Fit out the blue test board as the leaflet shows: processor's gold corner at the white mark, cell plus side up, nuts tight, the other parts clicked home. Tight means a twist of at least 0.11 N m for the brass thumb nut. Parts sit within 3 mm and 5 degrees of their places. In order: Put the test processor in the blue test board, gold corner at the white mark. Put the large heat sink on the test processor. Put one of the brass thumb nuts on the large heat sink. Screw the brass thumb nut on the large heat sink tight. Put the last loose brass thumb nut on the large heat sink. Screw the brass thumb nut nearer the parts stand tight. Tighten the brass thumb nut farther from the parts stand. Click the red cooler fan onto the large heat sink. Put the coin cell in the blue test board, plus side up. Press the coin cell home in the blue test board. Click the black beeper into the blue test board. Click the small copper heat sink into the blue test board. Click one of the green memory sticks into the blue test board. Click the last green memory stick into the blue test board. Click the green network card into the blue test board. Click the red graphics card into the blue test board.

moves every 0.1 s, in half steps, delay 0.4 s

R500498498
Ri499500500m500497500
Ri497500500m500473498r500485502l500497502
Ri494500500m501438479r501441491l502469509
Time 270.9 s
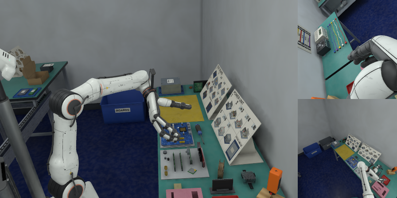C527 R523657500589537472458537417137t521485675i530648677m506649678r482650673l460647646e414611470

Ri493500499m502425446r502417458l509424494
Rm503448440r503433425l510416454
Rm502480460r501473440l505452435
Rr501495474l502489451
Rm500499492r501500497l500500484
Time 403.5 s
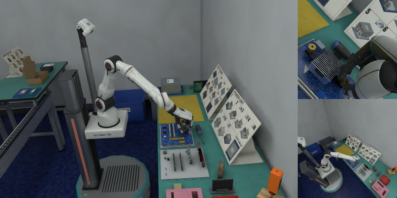C527 R535747616500600499597500526000t508555676i534577678m509564599r486559588l469558579e430642660

Rt513510497i495491496
Rt510511496
Ri500489497
Rt503498500i499502500
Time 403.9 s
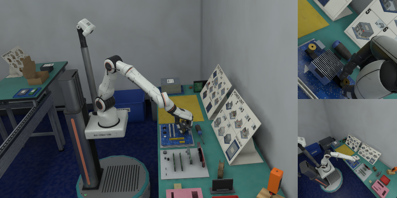C527 R535747616500600499597500526000t512552677i530581678m509564599r486559588l469558579e430642660

Rt502495500i499505500
Rt500495500
Rt494498500i505502500
Rt487502500i511498500
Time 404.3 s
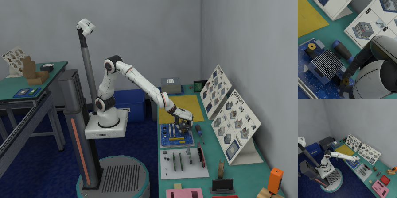C527 R535748615500600499597500526002t521550676i523583678m509564599r486559588l469558579e430642660

Rt485507500i514494500
Rt490508500i510492500
Rt498509499i503492499
Rt506510499i497491498
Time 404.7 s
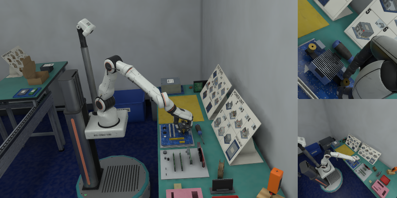C527 R535748616500600499597500526009t521545677i524587678m509564599r486559588l469558579e430642660

Rt509510498i495490497
Rt509506500i495493498
Rt509505500i496494498
Rt510505499i496494497
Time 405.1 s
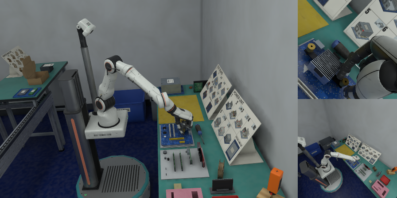C527 R535747615500600499597500526000t507554677i537578678m509564599r486559588l469558579e430642660

Rt511506498i496494497
Rt512506498i495494497
Rt513507497i495493496
Rt513509497i495492496
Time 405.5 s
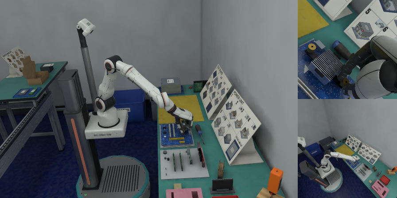C527 R535747616500600499597500526000t509555677i534577678m509564599r486559588l469558579e430642660

Rt512510497i496491497
hold
Rt504499500i498501500
Rt502496500i499503500
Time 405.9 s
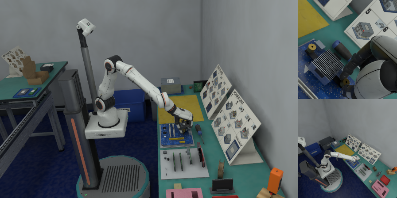C527 R535747616500600499597500526000t513551677i528581678m509564599r486559588l469558579e430642660

Rt501495499i499504499
Rt497497499i503503499
Rt490500500i509500500
Rt485505500i513496500
